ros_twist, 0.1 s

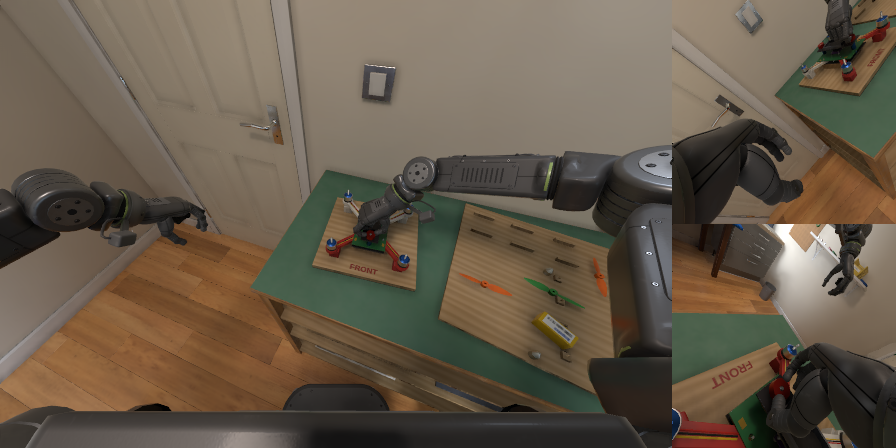R 486 -87 93, 0 0 -100, -11 99 0, 10, tips 15 23 90, 16 54 92, 6 37 60, -8 34 54, -18 33 48. L 429 317 172, 0 0 -100, -87 50 0, 32, tips 13 -17 104, 20 -62 105, 5 -62 105, -8 -34 55, -18 -32 50. Base. Head 0 50. Camera 131 1 561, 64 0 -77, 0 -100 0

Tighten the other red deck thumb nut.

right_twist: {linear: {x: 0.000, y: 0.000, z: 0.000}, angular: {x: 0.00, y: 0.00, z: -0.35}}
right_gripper: {position: 0.000}
right_thumb: {thumb_x: 0.000, thumb_y: 0.000, thumb_z: 0.000}
right_index: {index_x: 0.000, index_y: 0.000, index_z: 0.000}
right_middle: {middle_x: 0.000, middle_y: 0.000, middle_z: 0.000}
right_ring: {ring_x: 0.000, ring_y: 0.000, ring_z: 0.000}
right_little: {little_x: 0.008, little_y: 0.001, little_z: -0.014}
left_twist: {linear: {x: 0.000, y: 0.000, z: 0.000}, angular: {x: 0.00, y: 0.00, z: 0.00}}
left_gripper: {position: 0.032}
left_thumb: {thumb_x: 0.000, thumb_y: 0.000, thumb_z: 0.000}
left_index: {index_x: 0.000, index_y: 0.000, index_z: 0.000}
left_middle: {middle_x: 0.000, middle_y: 0.000, middle_z: 0.000}
left_ring: {ring_x: 0.000, ring_y: 0.000, ring_z: 0.000}
left_little: {little_x: 0.000, little_y: 0.000, little_z: 0.000}
cmd_vel: {linear: {x: 0.000, y: 0.000}, angular: {z: 0.00}}
head: {pan: 0.00, tilt: 0.00}
